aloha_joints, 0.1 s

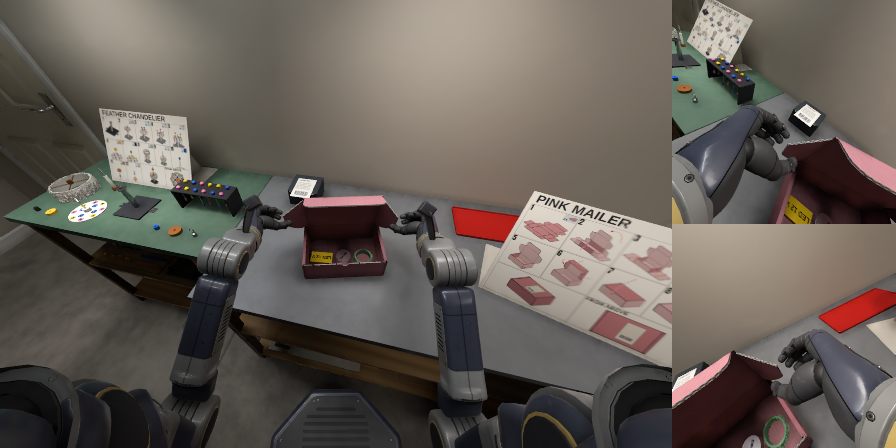R joints 12 7 -15 120 -5 -65 74, 535 -175 974, 63 52 -57, 64 -77 0, 31, tips 15 24 124, 21 70 126, 4 70 126, -13 71 122, -27 73 109. L joints 42 16 -50 118 3 -66 78, 544 147 981, 56 -59 -57, -72 -69 0, 31, tips 15 -24 124, 21 -70 125, 4 -70 126, -12 -71 122, -27 -72 109. Torso joints 562. Base. Head 0 47. Camera 112 0 1423, 68 0 -73, 0 -100 0
[0.724, 0.279, -0.871, 2.061, 0.046, -1.150, 1.370, 0.33, 0.015, -0.024, 0.124, 0.021, -0.070, 0.125, 0.004, -0.070, 0.126, -0.012, -0.071, 0.122, -0.027, -0.072, 0.109, 0.209, 0.129, -0.260, 2.099, -0.081, -1.132, 1.284, 0.33, 0.015, 0.024, 0.124, 0.021, 0.070, 0.126, 0.004, 0.070, 0.126, -0.013, 0.071, 0.122, -0.027, 0.073, 0.109, 0.562, 0.000, 0.000, 0.000, -0.001, 0.820]

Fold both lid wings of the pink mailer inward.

[0.655, 0.289, -0.877, 2.046, -0.076, -1.173, 1.488, 0.26, 0.015, -0.027, 0.124, 0.021, -0.068, 0.125, 0.004, -0.067, 0.125, -0.012, -0.068, 0.122, -0.027, -0.070, 0.109, 0.199, 0.161, -0.264, 2.067, -0.080, -1.134, 1.293, 0.25, 0.015, 0.028, 0.124, 0.021, 0.066, 0.125, 0.004, 0.067, 0.125, -0.013, 0.068, 0.122, -0.027, 0.071, 0.109, 0.562, 0.000, 0.000, 0.000, -0.001, 0.820]
